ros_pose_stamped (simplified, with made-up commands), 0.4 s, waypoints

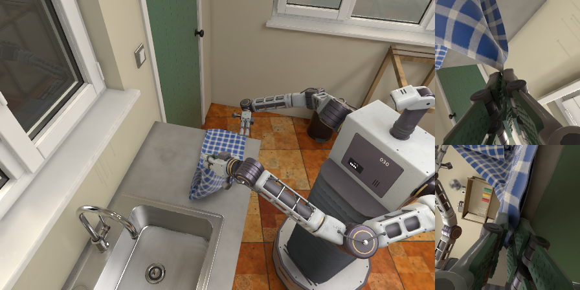R 254 -605 904, 63 78 -3, -2 -2 -100, 11. L 636 -344 1203, 23 -84 -49, 96 12 24, 2. Camera 974 276 2090, -35 -56 -75, -85 52 1
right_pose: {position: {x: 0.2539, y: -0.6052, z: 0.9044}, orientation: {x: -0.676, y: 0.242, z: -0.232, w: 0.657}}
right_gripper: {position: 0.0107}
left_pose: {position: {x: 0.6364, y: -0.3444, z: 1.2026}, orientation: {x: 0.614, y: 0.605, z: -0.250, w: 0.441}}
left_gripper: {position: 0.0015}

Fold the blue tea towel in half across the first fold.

right_pose: {position: {x: 0.2531, y: -0.6049, z: 0.9045}, orientation: {x: -0.676, y: 0.241, z: -0.233, w: 0.656}}
right_gripper: {position: 0.0005}
left_pose: {position: {x: 0.6365, y: -0.3443, z: 1.2027}, orientation: {x: 0.614, y: 0.606, z: -0.250, w: 0.441}}
left_gripper: {position: 0.0000}
